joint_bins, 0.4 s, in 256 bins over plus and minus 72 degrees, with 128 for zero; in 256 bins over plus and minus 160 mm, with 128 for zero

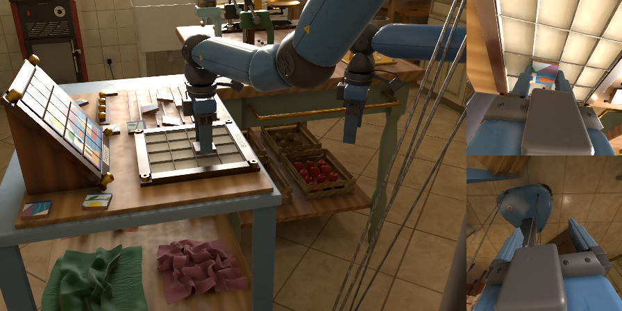R joints 3 -40 129 0 -89 -3, 192 -222 939, 0 0 -100, 0 -100 0, 94. L joints -31 26 62 0 -88 66, 517 -49 929, 0 0 -100, 58 -82 0, 49. Torso joints 845. Base. Camera 91 830 1399, 33 -82 -46, -93 -36 -1

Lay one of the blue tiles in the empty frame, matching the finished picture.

128 128 128 128 128 128 255 128 129 124 128 131 128 175 128 128 128 128
